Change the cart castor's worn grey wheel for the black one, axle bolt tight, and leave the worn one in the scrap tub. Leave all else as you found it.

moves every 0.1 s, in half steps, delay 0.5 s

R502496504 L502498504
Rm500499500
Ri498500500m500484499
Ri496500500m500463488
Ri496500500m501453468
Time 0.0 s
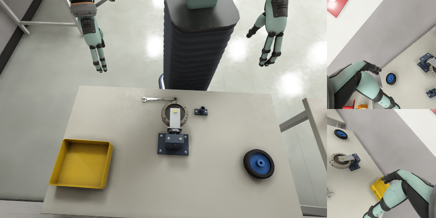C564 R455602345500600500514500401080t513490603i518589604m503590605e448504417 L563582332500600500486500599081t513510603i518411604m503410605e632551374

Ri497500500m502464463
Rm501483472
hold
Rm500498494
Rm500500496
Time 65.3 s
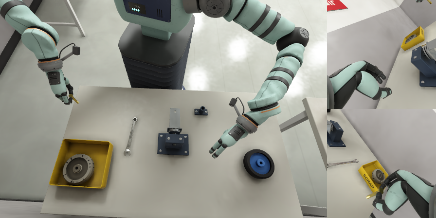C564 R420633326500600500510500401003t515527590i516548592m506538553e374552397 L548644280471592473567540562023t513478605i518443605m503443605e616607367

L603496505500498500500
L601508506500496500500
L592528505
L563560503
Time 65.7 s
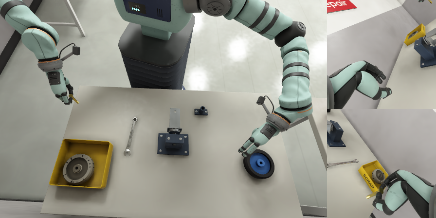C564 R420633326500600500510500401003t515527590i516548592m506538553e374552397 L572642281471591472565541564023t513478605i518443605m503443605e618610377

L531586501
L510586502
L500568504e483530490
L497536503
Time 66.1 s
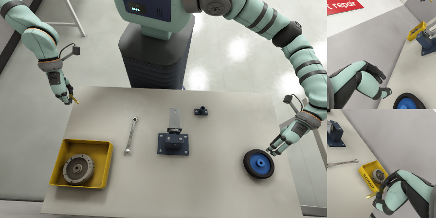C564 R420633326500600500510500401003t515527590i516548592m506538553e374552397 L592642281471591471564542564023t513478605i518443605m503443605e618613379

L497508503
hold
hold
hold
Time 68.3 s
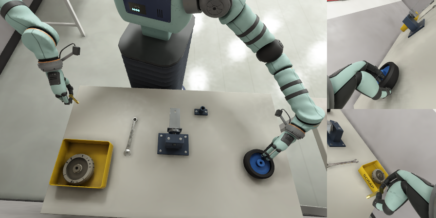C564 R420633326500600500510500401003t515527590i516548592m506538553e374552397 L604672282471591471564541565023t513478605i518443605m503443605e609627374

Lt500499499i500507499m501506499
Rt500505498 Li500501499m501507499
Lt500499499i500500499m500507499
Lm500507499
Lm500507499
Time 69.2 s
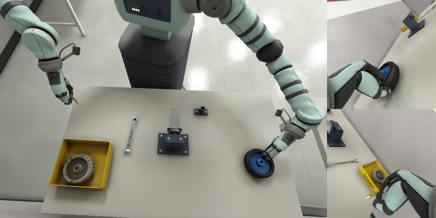C564 R420633326500600500510500401003t515527590i516548592m506538553e374552397 L604672281471591471564541565015t513477605i518449605m503450606e609627374

L498480501m501512494
L500460500t502474489
L501434502500498500500i499515493
L498412505i499516493
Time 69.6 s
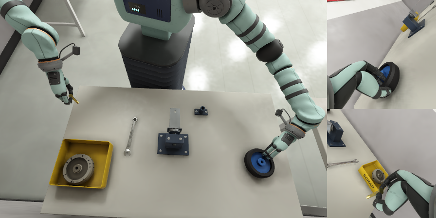C564 R420633326500600500510500401003t515527590i516548592m506538553e374552397 L604672282471591470564541565014t513477605i518450605m503452607e609627374

L491400509498502501500
L480398509498506501500e526448510
L454416516500514500500e521454513
L429438527500520500500e515470513
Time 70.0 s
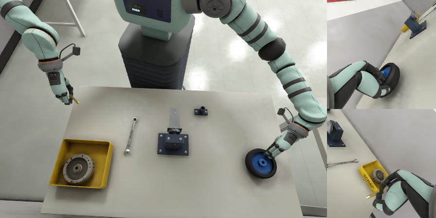C564 R420633326500600500510500401003t515527590i516548592m506538553e374552397 L604667281472591471564541566010t514473604i517450605m505451606e610625375

L412464534500524500500e507488512
L404482536498526501500e502498505
L401492537498528501500
L401496539500528500500t500476490i501516492m499512494
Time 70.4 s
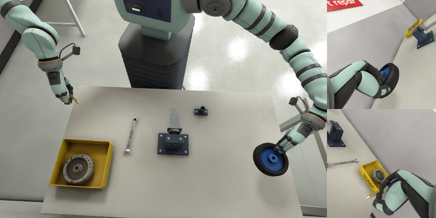C564 R420633326500600500510500401003t515527590i516548592m506538553e374552398 L602649282472591471565540565009t514473604i516450605m505452606e617615379

L401496539500528500500
L399496538500530500500
L399496538500530500500
L401494537499528503500i498514494
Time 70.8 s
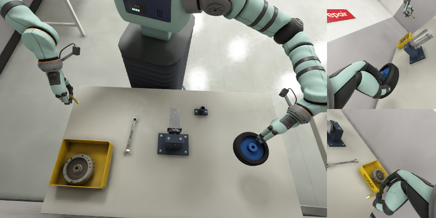C564 R420633326500600500510500401003t515527590i516548592m506538553e374552397 L581640290468592477576540551009t514473604i516450605m505452606e619611382

L401494537499528503500
L399496538500528500500e485502456
L401496537500528500500i500516493m501511494e482502449
L401494537500528500500
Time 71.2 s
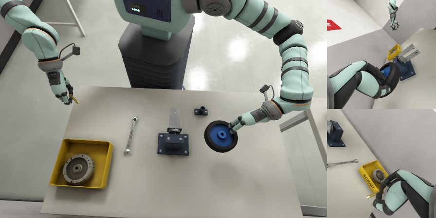C564 R420633326500600500510500401003t515527590i516548592m506538553e374552397 L559641298465593485586538534010t514474604i519451604m503452606e619611380

L398496536500528500500
L398494536498528501500
L401494537498528501500
L401494537500528500500
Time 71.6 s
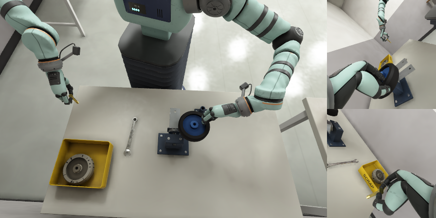C564 R420633326499600500510500401003t515527590i516548592m506538553e374552397 L538640307463593493591538515010t514474604i516451604m503452606e616612372

L398494536501528502500
L398494536501526502500
L398494536500526500500
L400494536498528501500t499475490
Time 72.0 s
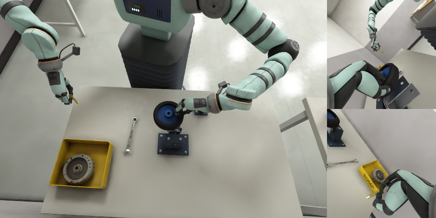C564 R420633326500600500510500401003t515527590i516548592m506538553e374552397 L516641315464593501593536496010t514474604i517451604m502452606e610614360

L413494532498524501500
L433494525500518500500
L462494517500510500500
L488496507499504503500
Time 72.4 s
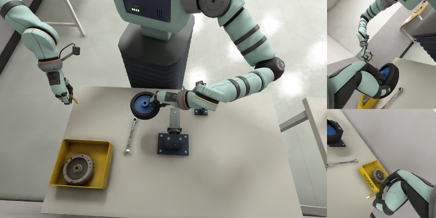C564 R420633326500600500510500401003t515527590i516548592m506538553e374552398 L494641323465593509591536477010t514474604i517451604m502452606e596620345

hold
hold
hold
hold
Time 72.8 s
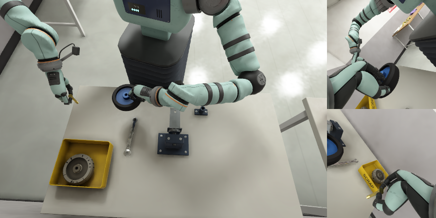C564 R420633326500600500510500401003t515527590i516548592m506538553e374552398 L477640330468594515586535463010t512474604i517451604m502452606e579623335

hold
L501498502
hold
hold
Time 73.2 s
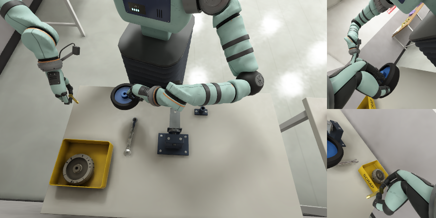C564 R420633326500600500510500401003t515527590i516548592m506538553e374552398 L477640330467593515585536462010t512474604i517451604m502452606e577623334

hold
B498501504
B493504516
L503494503 B486509533
B480512548
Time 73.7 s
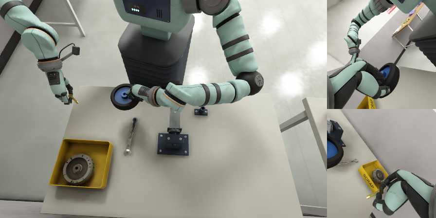C564 R420633326500600500510500401003t515527590i516548592m506538553e374552398 L477641330467593515585536462010t512474604i517451604m502452606e577624334

B475515559
B472516564
B472516563
B475514557
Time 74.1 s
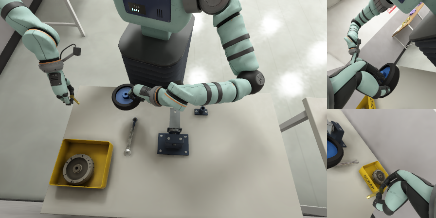C564 R422633325500600500512500401003t515527590i516548592m506538553e376552396 L479641330467593514586535464010t512474604i517451604m502452606e580624337

B480511547
B487508533
B494504516
hold
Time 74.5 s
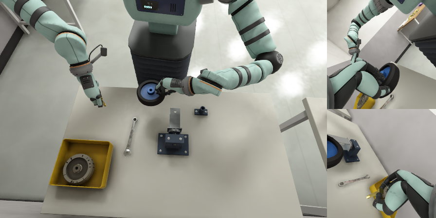C564 R446633322500600500527500404003t515527590i516548592m506538553e392552384 L502641336465593509591536477010t512474604i517451604m502452606e604623361

hold
hold
hold
hold
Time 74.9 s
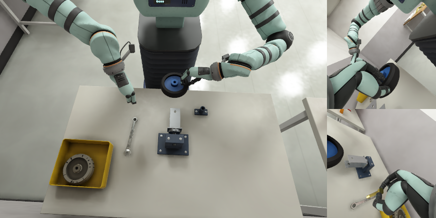C564 R474632324499600500543500410003t515527590i516548592m506538553e407552376 L527640347464593503593536493010t512474604i517451604m502452606e619624384

hold
hold
hold
hold
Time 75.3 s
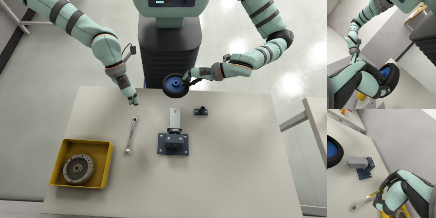C564 R474633323500600500543500410003t515527590i516548592m506538553e408552376 L527641346464593503593536494010t512474604i517451604m502452606e620624385

R520496511500492500500 L499532494
R541496519500484500500 L501566487
R546498519500482500500 L502570484
R538498516500484500500 L502556486
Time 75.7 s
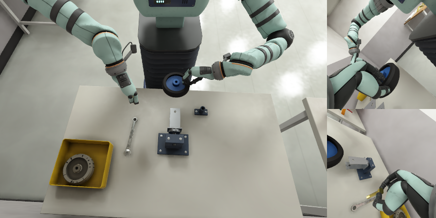C564 R475633324500600500543500410003t515527590i516548592m506538553e408552376 L527641347464593503593536493010t512474604i517451604m502452606e620623385

R522498510 L502530495
R506496504499498498500 L501508502
L499496503
hold
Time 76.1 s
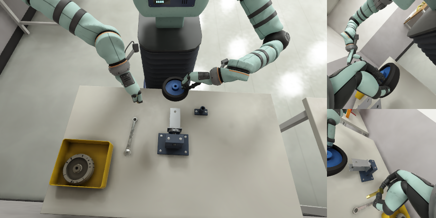C564 R479633325500600500549500413003t515527590i516548592m506538553e410552374 L527648345464593503593536493010t512474604i517451604m502452606e618627386

R499498503 Lm502510495
hold
R499498503
Lm500512494
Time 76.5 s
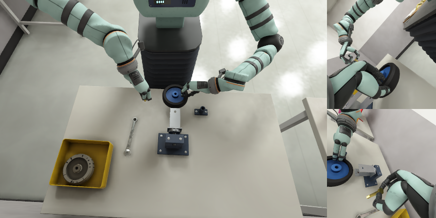C564 R484633327500600500555500416003t515527590i516548592m506538553e412552372 L527657343464593503593536493010t512474604i517451604m502452606e616631388

hold
R499498503
Lt504475490
hold
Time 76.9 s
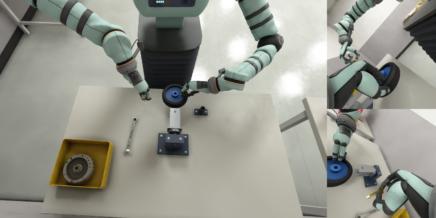C564 R484633327500600500555500416003t515527590i516548592m506538553e412552372 L527657343464593503593536493010t511474604i517451604m504451606e616631388

L500494491501500502500
L500492470502500505500
L498492455504500505500
L496492451503500503500
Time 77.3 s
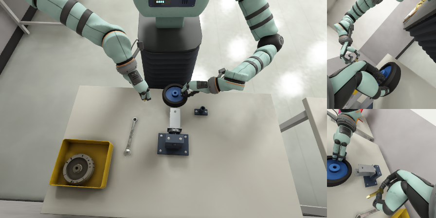C564 R484633327500600500555500416003t515527590i516548592m506538553e412552372 L527657343464593503593536493010t510474604i517452604m503451606e616631388

L496492451502498504500
L497494453
L498494457
L498494461
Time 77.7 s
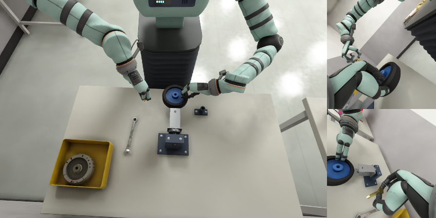C564 R484633327500600500555500416003t515527590i516548592m506538553e412552372 L527657341464593503593537494010t511474604i517452604m503451606e614631386

L500496470
L499496478t505475490m501512494
L499494487
hold
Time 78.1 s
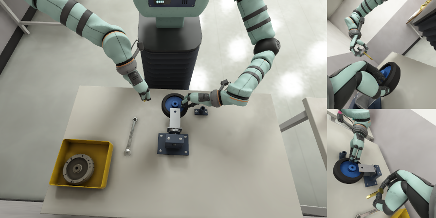C564 R484633327500600500555500416003t515527590i516548592m506538553e412552372 L526656328461592506592539495010t511474604i517452604m503451606e608629379

hold
hold
Lt503475490i500516492m501510495
hold
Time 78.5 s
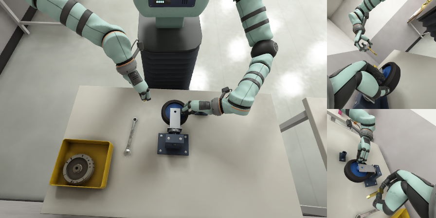C564 R484633327500600500555500416003t515527590i516548592m506538553e412552373 L526656321461592506592539495010t511474604i517452604m503451606e604628375

hold
L502496504i498514493m502510495
hold
hold
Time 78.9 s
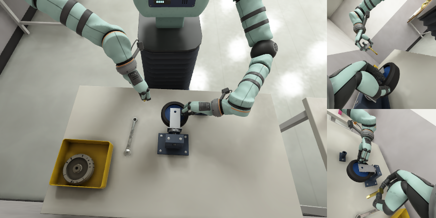C564 R484633327500600500555500416003t515527590i516548592m506538553e412552373 L526656320461592505592539495010t513474604i517451604m502452606e604627375

L501494502
L501496502t502481493i499512495m500508496
L499498503t500493499i500504499m500503499
L499498503t500501500i500499500m500499500
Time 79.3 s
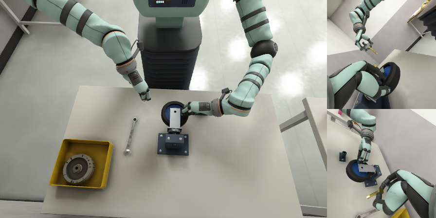C564 R484633327500600500555500416003t515527590i516548592m506538553e412552373 L526656320461592505592539495010t513475604i519452604m502452606e604628375

Lt500501500i500499500m500499500
L501494502t500501500i500498500m500498500
L501488502t500502500i500498500m500498500
L501480502t500504500i500495500m500494499
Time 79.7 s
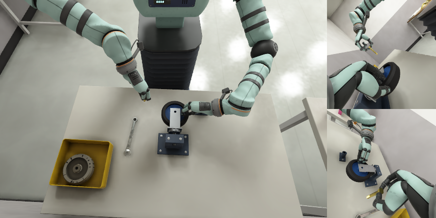C564 R484633327500600500555500416003t515527590i516548592m506538553e412552373 L526656320461592505592539495010t513474604i518451604m504452606e604628375

L501466502i500495500m500494499
L500460504t500500499i500497500
L500472504t500499500m500498500
Rt502506498 Lt500498500
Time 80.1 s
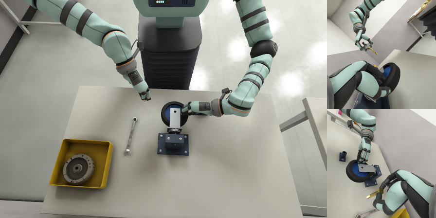C564 R484633327500600500555500416003t515527590i516548592m506538553e412552373 L526656320461592505592539495015t513476605i518449605m503449607e604628375

Lm500501499
hold
R503496501 L501494502499498498500
R517498499500502500500 L499480503502486495500
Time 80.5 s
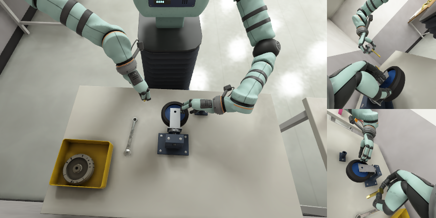C564 R484633327500600500555500416003t515527590i516548592m506538553e412552373 L526650320461592505592539495023t513479605i518444605m503444606e605625374

R531500497500506500500 L499466503503472492500
R542500492497508499500 L506466504504466489500
R548500490497508499500 L512470503504464489500
R549500492497510499500 L519474503504464489500
